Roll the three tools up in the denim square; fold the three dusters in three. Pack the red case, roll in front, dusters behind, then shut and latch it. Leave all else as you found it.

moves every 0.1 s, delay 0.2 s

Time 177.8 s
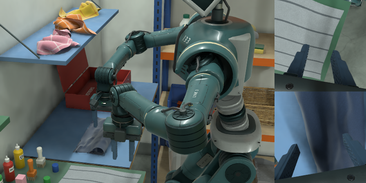C525 R470690574500600500402500521078e500625642 L490673497500600500598500482040e528609433

R500512500
R501512500
R500513500
R500512500
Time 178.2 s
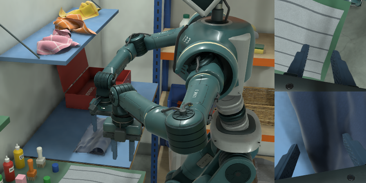C525 R470695574500600500403500523078e500627641 L490673497500600500598500482040e528609433

R500507500
hold
hold
R500500500500500500460
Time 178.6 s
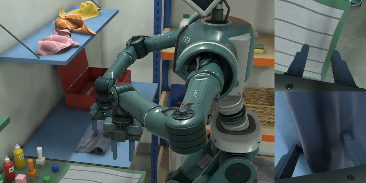C525 R470700574500600500403500523078e501630641 L490673497500600500598500482040e528609433

R500500500500500500460
R500500500500500500460
R500500500500500500460
R500500500500500500460
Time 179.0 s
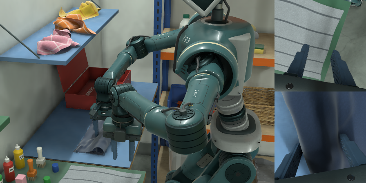C525 R470700574500600500403500523064e501630641 L490673497500600500598500482040e528609433

R500500500500500500490
R500500500500500500490
R500500500500500500490
R500500500500500500490
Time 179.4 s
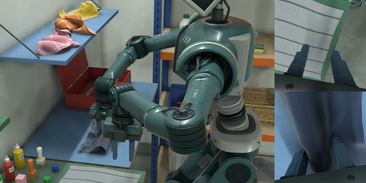C525 R470699574500600500403500523040e501630641 L490673497500600500598500482040e528609433

R500500500500500500490
R500500500500500500490
hold
hold
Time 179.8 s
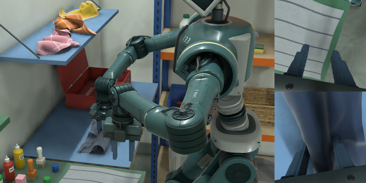C525 R470700574500600500403500523039e501630641 L490673497500600500598500482040e528609433

hold
R501501501500501496490
R496501503500501498490
R501502500500500498490
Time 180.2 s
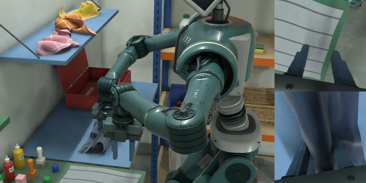C525 R469699574497600501403497523038e501630641 L490672497500600500598500482040e528609433

R500501501500501498490
R500501500499500498490
R500501500499500499490
hold
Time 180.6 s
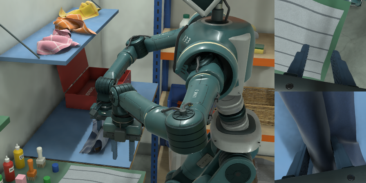C525 R469699574498600501403498523037e501629640 L490673497500600500598500482040e528609433

R501501500
hold
hold
hold
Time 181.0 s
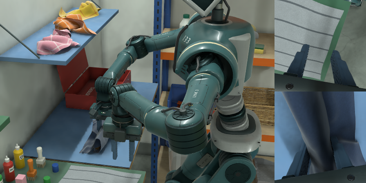C525 R469699574498600501403498523037e501630641 L490673497500600500598500482040e528609433

hold
hold
hold
hold
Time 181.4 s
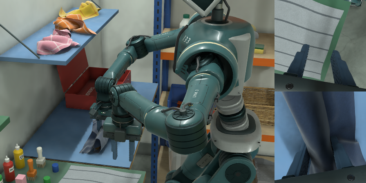C525 R469699574498600501403498523037e501630641 L490673497500600500598500482040e528609433

hold
hold
hold
hold
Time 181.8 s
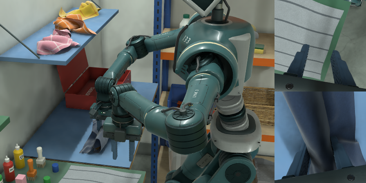C525 R469699574498600501403498523037e501630641 L490673497500600500598500482040e528609433

hold
hold
hold
hold
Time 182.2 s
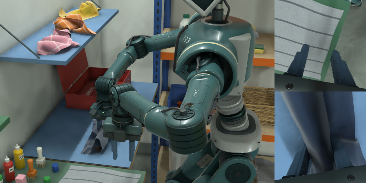C525 R469699574498600500403498523037e501630641 L490672497500600500598500482040e528609433

hold
hold
hold
hold
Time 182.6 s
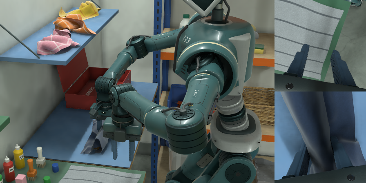C525 R469699574498600500403498523037e501630641 L490672497500600500598500482040e528609433

hold
hold
hold
hold
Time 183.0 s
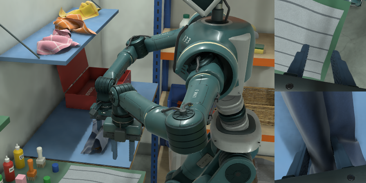C525 R469699574498600501403498523037e501630641 L490672497500600500598500482040e528609433

hold
hold
hold
R500499500499500494500
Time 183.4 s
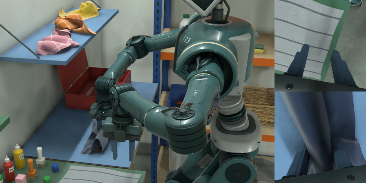C525 R469699574499600501403498523037e501630641 L490672497500600500598500482040e528609433

R501497499497500487500
R501495499496500484500
R501495499496500484500
R502495499496499485500
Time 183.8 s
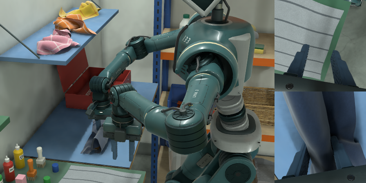C525 R470699574511599498403512523037e501630639 L490673497500600500598500482040e528609433

R502495499497499485500
R502495500497499484500
R502496499496499484500
R502496499497499485500
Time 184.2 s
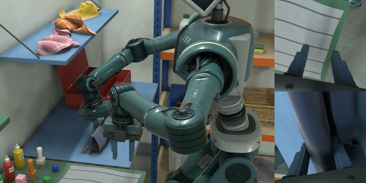C525 R471696574535593493409536521037e500631634 L490672497500600500598500482040e528609433

R502495500497499485500
R502495500497499485500
R502496500497500485500
R502497500497500486500
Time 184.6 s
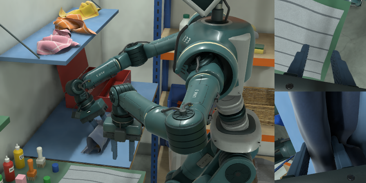C525 R472695574556582488420558517037e499632625 L490672497500600500598500482040e528609433

R501498500498499489500
R502498500498499492500
R502498500499500496500
hold
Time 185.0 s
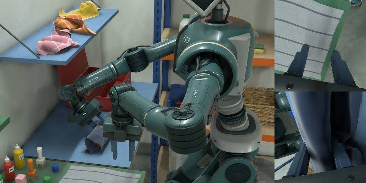C525 R472693574571569485433573514037e500632610 L490673497500600500598500482040e528609433

hold
hold
hold
hold
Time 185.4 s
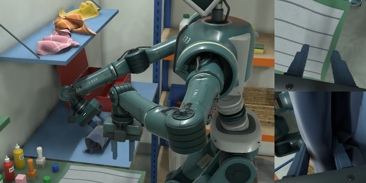C525 R473693574573567485434574513037e500632605 L490673497500600500598500482040e528609433

hold
hold
hold
hold
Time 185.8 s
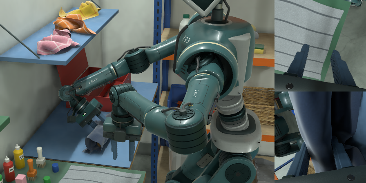C525 R473693574573567485434574514037e500632605 L490673497500600500598500482040e528609433

hold
hold
hold
hold
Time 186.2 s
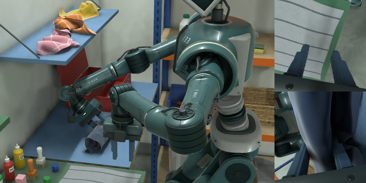C525 R473693574573567485434574514037e500632605 L490673497500600500598500482040e528609433

hold
hold
hold
hold
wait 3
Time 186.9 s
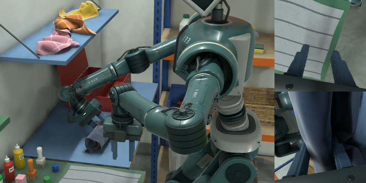C525 R473693574573567485434574514037e500632605 L490673497500600500598500482040e528609433

hold
hold
hold
hold
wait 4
